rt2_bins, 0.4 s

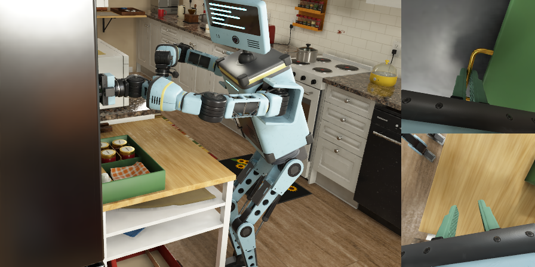R 453 -177 173, 5 21 -98, 64 74 19, 39. L 840 257 365, 97 24 -1, -1 0 -100, 8. Base. Camera 863 1782 848, -28 -88 -39, -96 28 6

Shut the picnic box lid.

0 128 128 128 128 128 128 165 105 122 128 127 131 127 238 128 128 128
